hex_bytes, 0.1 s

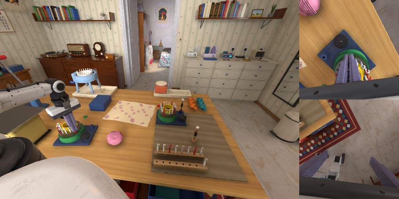R 434 189 -16, 0 100 0, 70 0 -72, 128. L -416 480 475, 0 100 0, -54 0 -84, 3. Base. Head 46 32. Camera 573, 0 52 85, 100 0 0

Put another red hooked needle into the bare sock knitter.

8008008008008008000008008007FC800800800E64800800800800800
